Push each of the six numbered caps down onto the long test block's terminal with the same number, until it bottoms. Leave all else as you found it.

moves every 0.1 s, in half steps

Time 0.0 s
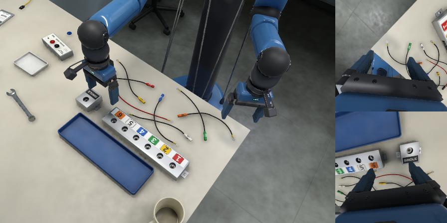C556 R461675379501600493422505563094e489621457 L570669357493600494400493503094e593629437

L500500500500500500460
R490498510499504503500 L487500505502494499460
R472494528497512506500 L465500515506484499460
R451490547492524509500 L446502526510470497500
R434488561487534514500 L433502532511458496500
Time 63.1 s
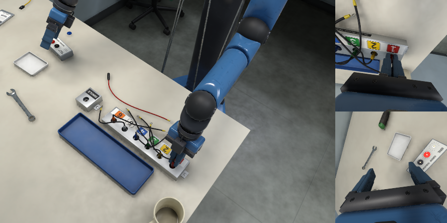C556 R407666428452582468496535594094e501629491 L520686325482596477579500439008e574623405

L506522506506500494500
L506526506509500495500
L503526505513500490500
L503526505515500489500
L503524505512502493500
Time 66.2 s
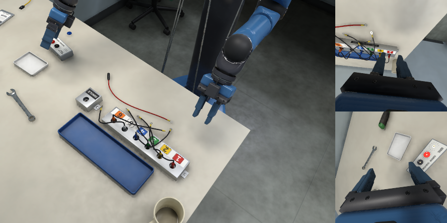C556 R407666428452582468496535594094e501629491 L539666352470584454580496440032e601627445

hold
hold
hold
hold
hold
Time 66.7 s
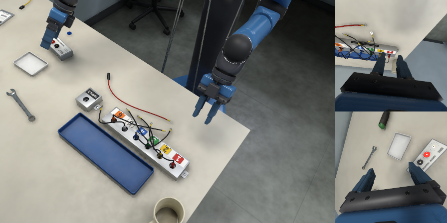C556 R407666428452582468496535594094e501629491 L539666352470584454580496440032e601627445

hold
hold
hold
hold
hold
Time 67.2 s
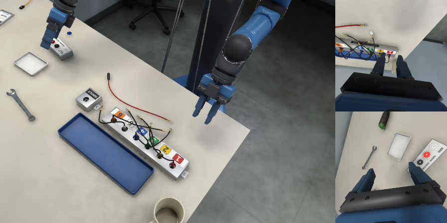C556 R407666428452582468496535594094e501629491 L539666352470584454580496440032e601627445

done
